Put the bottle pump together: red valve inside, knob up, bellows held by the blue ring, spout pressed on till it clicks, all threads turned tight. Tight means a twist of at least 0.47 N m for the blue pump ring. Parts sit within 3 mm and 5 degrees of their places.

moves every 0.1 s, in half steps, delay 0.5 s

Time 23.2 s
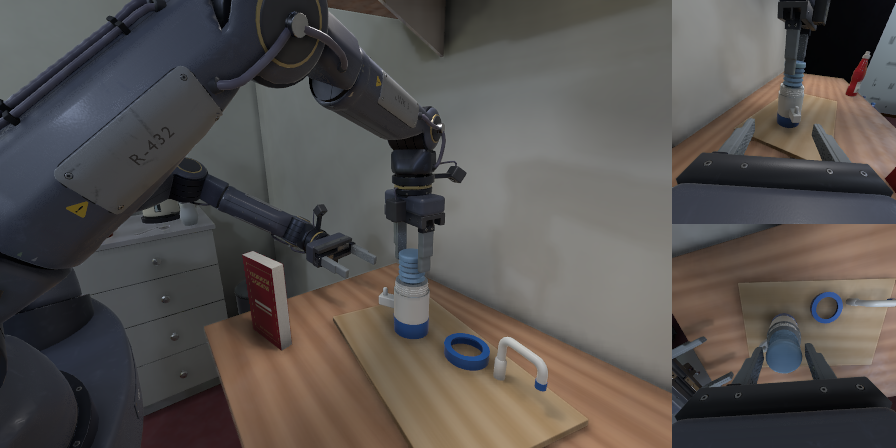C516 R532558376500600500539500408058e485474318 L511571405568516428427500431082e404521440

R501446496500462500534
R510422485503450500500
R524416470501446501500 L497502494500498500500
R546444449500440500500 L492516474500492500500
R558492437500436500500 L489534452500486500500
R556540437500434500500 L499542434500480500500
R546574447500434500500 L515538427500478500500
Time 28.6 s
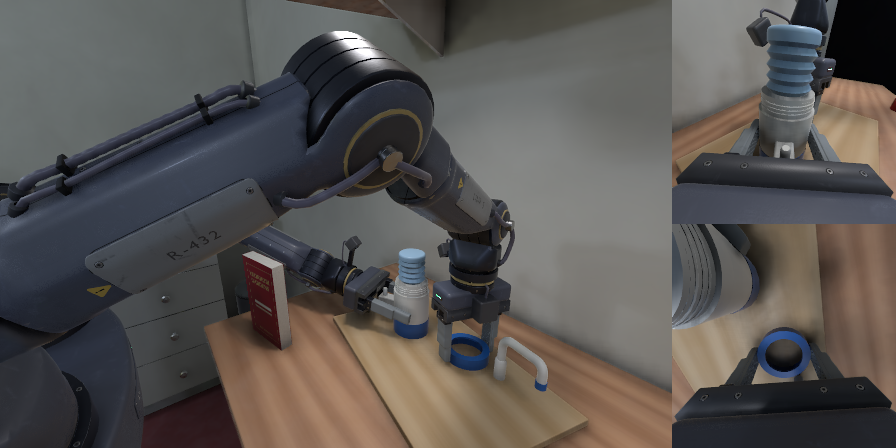C516 R551591356499600500597501523070e503495306 L535580375582515444444500417064e419539429

R499476499500486500500
R497452500501468499500
R494428503501448499500
R494414506500434500500
R493408507500422500500
R490406510500412500500
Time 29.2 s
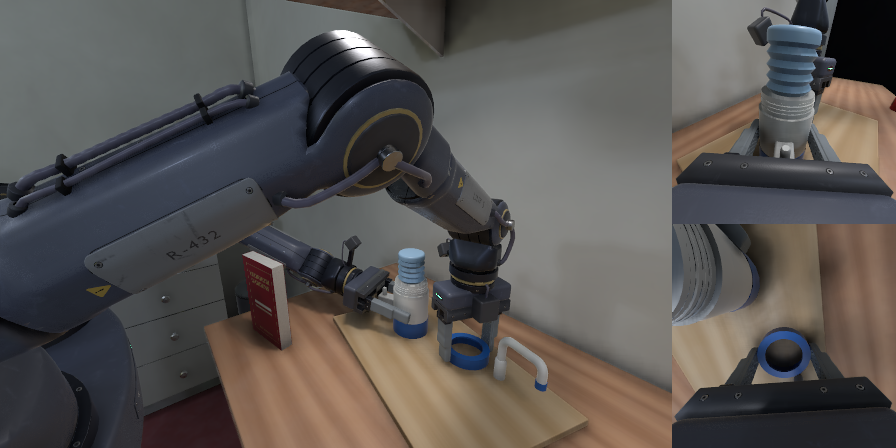C516 R551590356499600500597501524070e503495306 L534580375582515444444500417064e419538429

R484410513500406500500
R481412518499404499500
R476412524499398499500
R467416529500398500500
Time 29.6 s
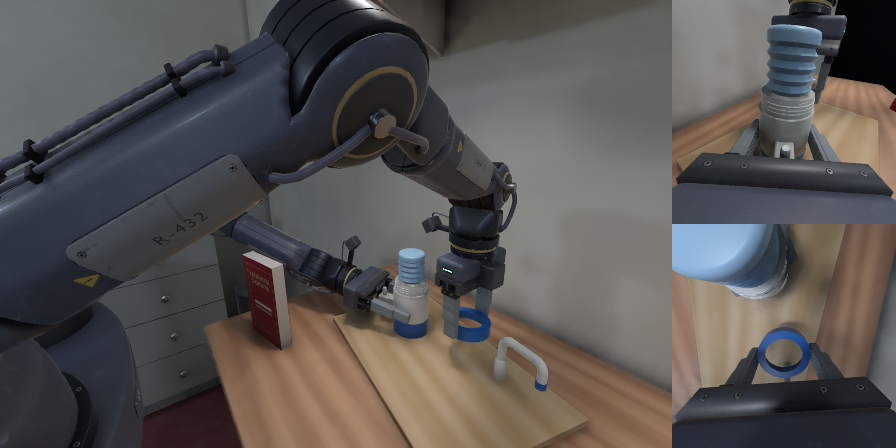C516 R550576357500600500580500560070e501489303 L535580375582515444444500417064e419538429

R462426538500402500500
R453438546500406500500
R447466552500416500500
R447490552500424500500
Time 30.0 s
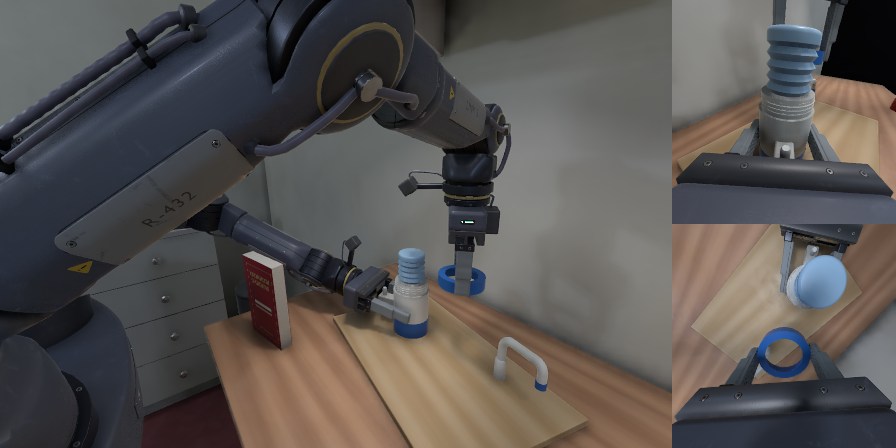C516 R548557360500600500524500597070e498483301 L535580375582515444444500417064e419538429

R460520539500438500500
R474538525500452500500
R490534510500474500500
R496518501
